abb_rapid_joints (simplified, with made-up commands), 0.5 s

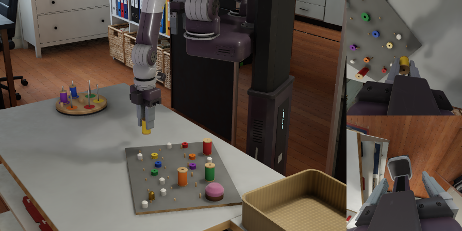R joints -14 7 27 123 0 24 14, 327 -123 217, 0 0 -100, 0 -100 0, 94. L joints 92 39 27 92 0 22 -17, 48 589 102, 0 1 -100, 97 -25 0, 26. Torso joints 799. Base. Camera -808 1871 789, 47 -79 -39, -86 -50 -1
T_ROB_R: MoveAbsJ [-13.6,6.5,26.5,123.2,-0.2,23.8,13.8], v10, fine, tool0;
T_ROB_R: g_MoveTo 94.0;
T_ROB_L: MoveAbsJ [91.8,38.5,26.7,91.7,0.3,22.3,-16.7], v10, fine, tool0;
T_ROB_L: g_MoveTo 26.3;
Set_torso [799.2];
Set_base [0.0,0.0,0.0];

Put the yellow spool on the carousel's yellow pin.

T_ROB_R: MoveAbsJ [-13.6,6.5,26.5,123.1,0.0,23.8,13.6], v10, fine, tool0;
T_ROB_L: MoveAbsJ [74.0,29.4,31.1,102.9,1.4,16.2,-9.2], v300, fine, tool0;
T_ROB_L: g_MoveTo 16.3;
